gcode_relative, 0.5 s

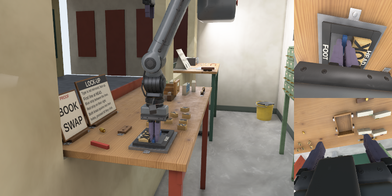R 446 -294 550, 0 0 -100, 0 -100 0, 94. L 179 570 36, 0 0 -100, 100 0 0, 9. Base. Camera -73 1505 395, 28 -94 -21, -96 -29 -1

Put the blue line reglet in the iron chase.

T2 G91 G1 X0.5 Y1.5 Z-6.1 A-0.2 B-0.1 C0.0 S23.7
